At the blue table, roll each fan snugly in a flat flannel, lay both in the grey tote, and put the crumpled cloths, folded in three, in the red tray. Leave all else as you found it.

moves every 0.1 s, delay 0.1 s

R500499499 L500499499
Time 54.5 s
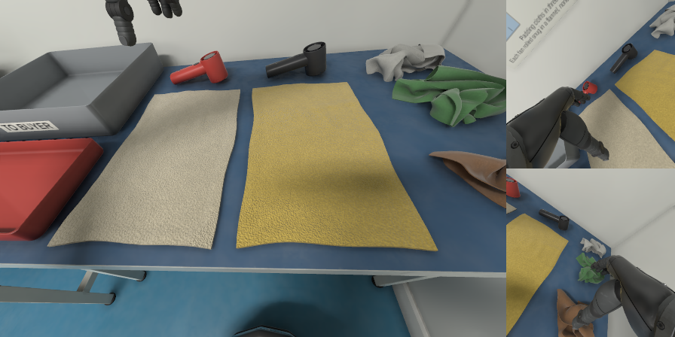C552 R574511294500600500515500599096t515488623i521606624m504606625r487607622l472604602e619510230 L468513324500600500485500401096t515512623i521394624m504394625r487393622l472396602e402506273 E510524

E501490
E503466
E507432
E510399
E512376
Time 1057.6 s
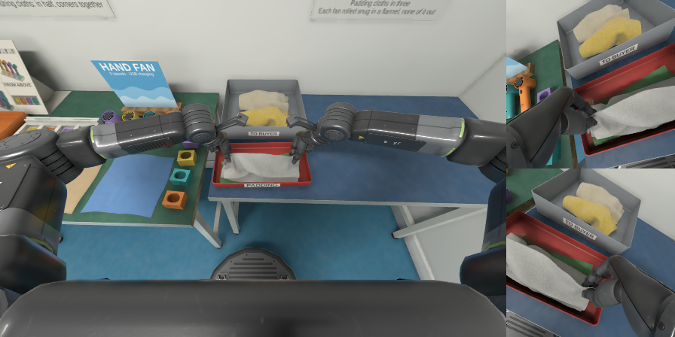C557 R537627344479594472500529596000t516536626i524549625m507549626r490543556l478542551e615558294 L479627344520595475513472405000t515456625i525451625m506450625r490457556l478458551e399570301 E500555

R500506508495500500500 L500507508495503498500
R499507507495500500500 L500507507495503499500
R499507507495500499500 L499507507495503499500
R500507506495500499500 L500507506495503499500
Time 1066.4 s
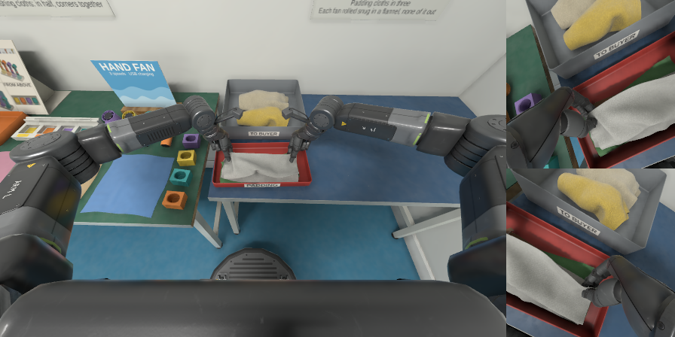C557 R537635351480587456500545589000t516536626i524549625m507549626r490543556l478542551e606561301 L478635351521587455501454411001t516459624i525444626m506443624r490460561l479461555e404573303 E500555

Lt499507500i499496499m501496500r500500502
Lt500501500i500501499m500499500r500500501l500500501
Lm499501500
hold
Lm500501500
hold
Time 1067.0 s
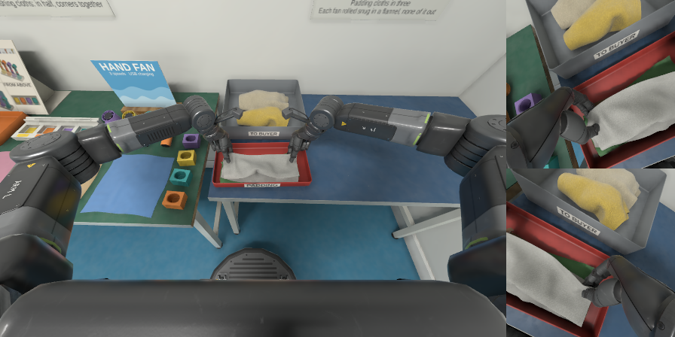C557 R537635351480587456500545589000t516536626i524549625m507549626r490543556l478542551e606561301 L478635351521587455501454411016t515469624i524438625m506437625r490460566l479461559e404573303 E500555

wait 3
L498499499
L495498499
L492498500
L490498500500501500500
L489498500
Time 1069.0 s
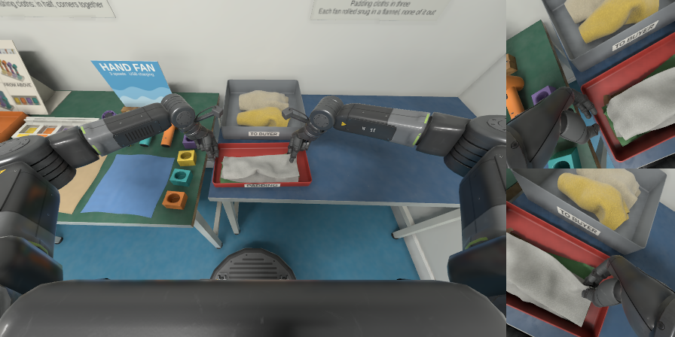C557 R537636351480587456500545589000t516536626i524549625m507549626r490543556l478542551e606561301 L464634351521587455500454411016t515469624i524438625m506437625r490460566l479461559e396571297 E500555

hold
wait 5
L501499499
hold
hold
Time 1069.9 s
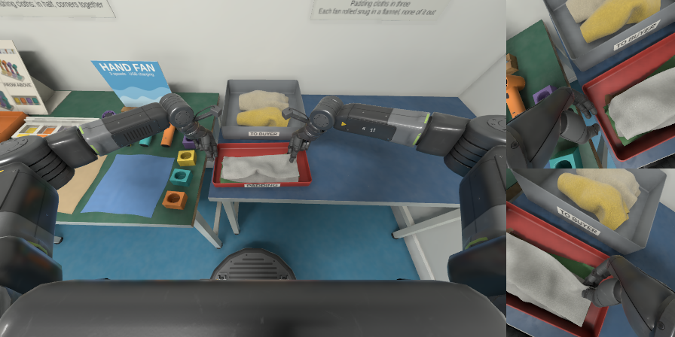C557 R537635351480587456500545589000t516536626i524549625m507549626r490543556l478542551e606561301 L463634351521587455500454411016t515469624i524438625m506437625r490460566l479461559e395571297 E500555

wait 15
Rt504541479i495484493m497482488
Rt502525489i497495497m498493493r500499504l500500502
Rt499504497i500510501m499507498r501498508l501498507
Rt499494499i502513500m500513499r500499506l501498505
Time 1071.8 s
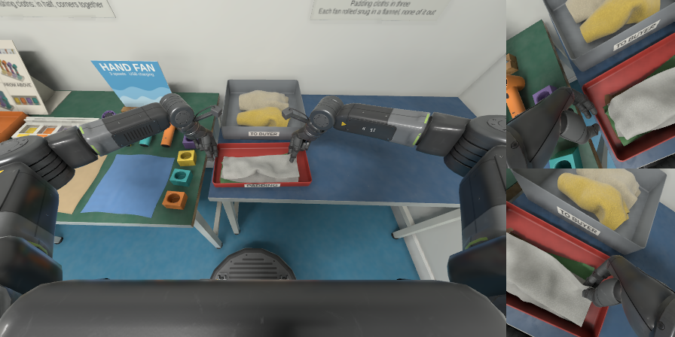C557 R537636351480587456500545589000t516538625i522551626m505550625r490542558l478541552e606561301 L463634351521587455500454411016t515469624i524438625m506437625r490460566l479461559e395571297 E500555

Rt499491500i501512500m501513501l500499503
Ri501507500m501509501r500500502l500500502
Rt500497500i500502500m501503500
Ri500499500m500499500r500500502
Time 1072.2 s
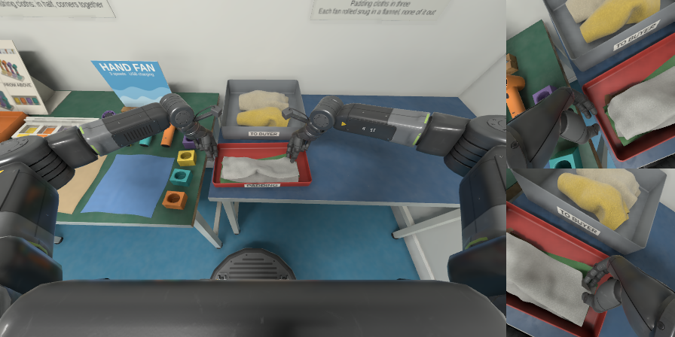C557 R537636351480587455500545589018t515531624i524564626m506563625r490541564l478540557e606561301 L463634351521587455500454411016t515469624i524438625m506437625r490460566l479461559e395571297 E500555

Rm500499500r500500502l500500501
Rl500500501
Rr500499501
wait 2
R502499499 L500497499
R504499499 L499495499
R508498499 L499492498
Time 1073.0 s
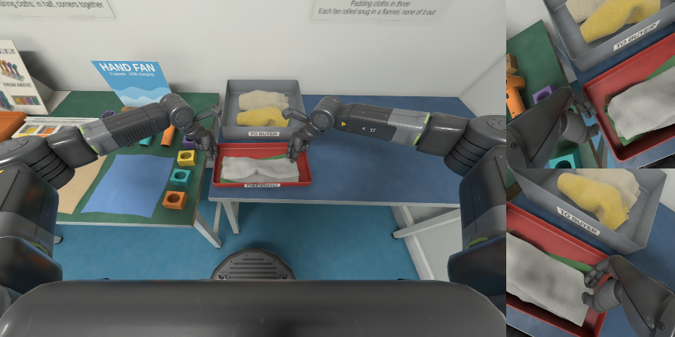C557 R537636351480587456500545589016t515531624i524562625m506563625r490540566l478540559e606561301 L463634351521587455500454411016t515469624i524438625m506437625r490460566l479461559e395571297 E500555

R510498500 L499490497
R511498500 L499489497
R510498500 L498488497
R511498500 L498489497
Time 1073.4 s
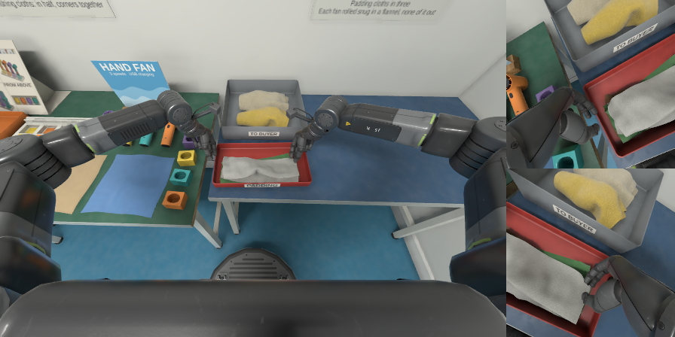C557 R541635351480587456500545589016t515531624i524562625m506563625r490540566l478540559e608561299 L463631351521587455500454411016t515469624i524438625m506437625r490460566l479461559e394570297 E500555

R511498500 L498489497
R511498500 L499489497
R510498499 L499488498
R511498499 L499488498
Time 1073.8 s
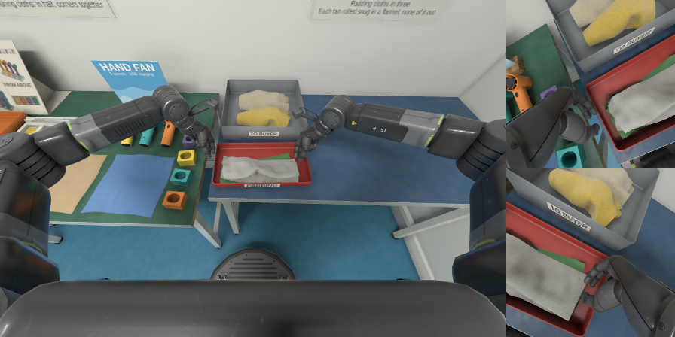C557 R545635351480587456500545589016t515531624i524562625m506563625r490540566l478540559e610561297 L462627350521587455501454411016t515469624i524438625m506437625r490460566l479461559e393568296 E500555

R510498499 L498489498
R510498500 L498489497
R510498500 L498489497
R509498500 L499490497
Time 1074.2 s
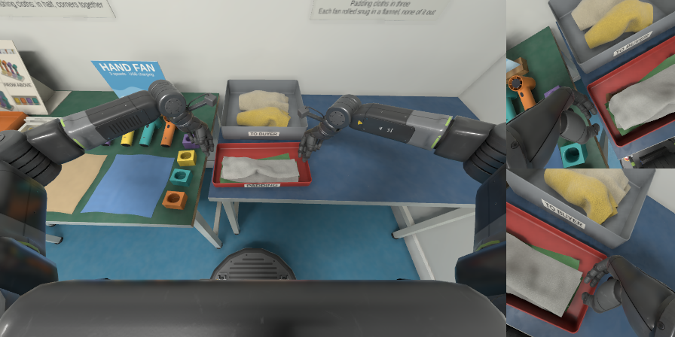C557 R549635351480587455499545589016t515531624i524562625m506563625r490540566l478540559e612561296 L461623350521587455501454411016t515469624i524438625m506437625r490460566l479461559e392567296 E500555

R507498500 L499493498
hold
hold
R500499499
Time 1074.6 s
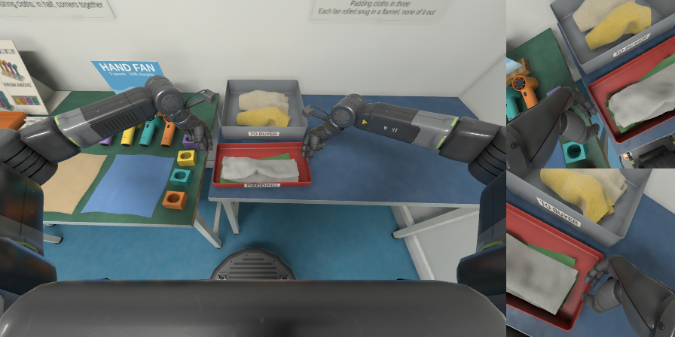C557 R552634352480587455499545589016t515531624i524562625m506563625r490540566l478540559e614560295 L461621349521587455500454411016t515469624i524438625m506437625r490460566l479461559e391566296 E500555

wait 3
R501494498501500500500t500497500i500503500m500503500 L499493497502500500500t500504500i500496500m500496500
R503488497503500500500t500491500i500509500m500509500 L498487494504500500500t500509500i500491500m500491500
R505480495505500500500t500486500i500514500m500514500 L497479491507500500500t500514500i500486500m500486500
R505476493506500500500t500483500i500517500m500517500 L497475488509500500500t500517500i500483500m500484500e486488489
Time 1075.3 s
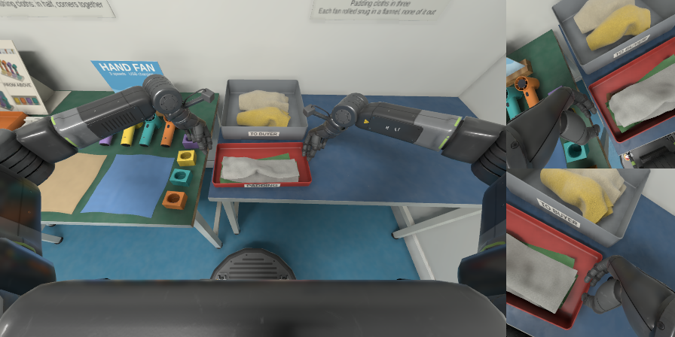C557 R552633351480588457500544590023t515528624i524566625m506566625r490540566l478540559e615560293 L461619348521588457500456410024t515472624i524434625m506434625r490460566l479461559e390565294 E500555

R505474492506500500500t500482500i500518500m500518500 L496473487510500500500t500518500i500482500m500483500e484486487
R506474492506500500500t500482500i500518500m500518500 L496475487509500500500t500518500i500482500m500482500
R506474491506500500500t500482500i500517500m500517500 L496477488508500500500t500518500i500485500m500482500
R506474491506500500500t500482499i500514500m500517500 L497479488507500500500t500518499i500485500m500482500
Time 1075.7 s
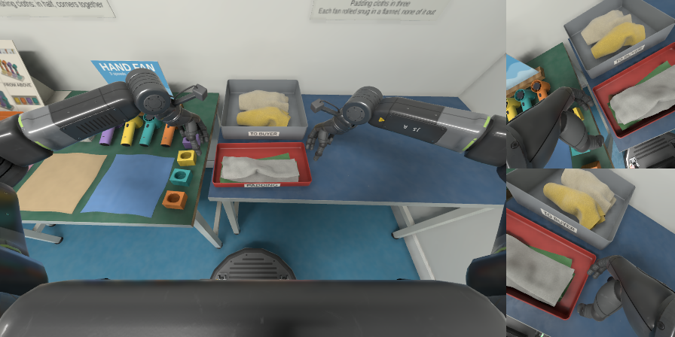C557 R554624349480591464500537593066t515507624i524588626m506588625r490540566l478540559e620556289 L459609345520593468501468405067t515494624i524412625m507412625r490460566l479461559e385560290 E500555

R505475489506500500500t500487499i500509499m500513500 L497482488507500500500t500513498i500489499m500487500
R505475488506500500500i500507499e512489484 L497484488506500500500i500493499
R505476487507500500500e512490482 L497485488506500499500
R505476487506500500500e511490483 L497486489506500500500
